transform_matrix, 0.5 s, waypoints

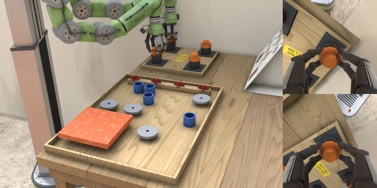R 504 45 890, 1 0 -100, -58 82 0, 40, tips 18 -27 146, 18 28 146, -18 30 146, -18 -29 146. L 596 231 891, 0 0 -100, -13 99 0, 41, tips 19 29 146, 18 -29 146, -18 -29 146, -18 29 146. Base. Camera 425 -1656 1515, -1 89 -46, 100 -2 -5
right matrix: -0.815 -0.579 0.006 0.504 -0.579 0.815 -0.001 0.045 -0.004 -0.004 -1.000 0.890; gripper: 0.040; thumb: 0.018 -0.027 0.146; index: 0.018 0.028 0.146; middle: -0.018 0.030 0.146; ring: -0.018 -0.029 0.146
left matrix: -0.992 -0.128 0.004 0.596 -0.128 0.992 0.000 0.231 -0.004 0.000 -1.000 0.891; gripper: 0.041; thumb: 0.019 0.029 0.146; index: 0.018 -0.029 0.146; middle: -0.018 -0.029 0.146; ring: -0.018 0.029 0.146
base: 0.000 0.000 0.000

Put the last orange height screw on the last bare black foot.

right matrix: -0.847 0.532 0.003 0.504 0.532 0.847 -0.006 0.045 -0.006 -0.003 -1.000 0.886; gripper: 0.024; thumb: 0.018 -0.017 0.143; index: 0.020 0.014 0.142; middle: -0.016 0.015 0.142; ring: -0.016 -0.014 0.142
left matrix: -0.829 0.559 0.003 0.596 0.559 0.829 -0.004 0.231 -0.004 -0.001 -1.000 0.889; gripper: 0.026; thumb: 0.018 0.020 0.144; index: 0.020 -0.014 0.143; middle: -0.016 -0.014 0.142; ring: -0.016 0.016 0.143
